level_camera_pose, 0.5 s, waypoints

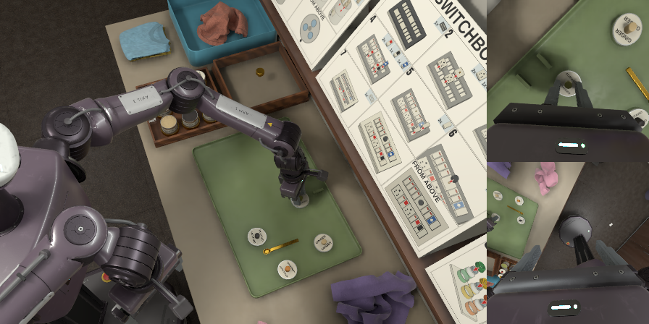R -145 836 201, 0 100 0, -58 0 -81, 110. L 188 1299 603, 24 97 -11, -41 0 -91, 30. Base. Camera 1327, 1 87 49, 100 -1 0
R464709300500600500442500419110 L547825401524597489459500409030 B500500500

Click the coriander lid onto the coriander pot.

L547825401523597489459500409000 B500499500
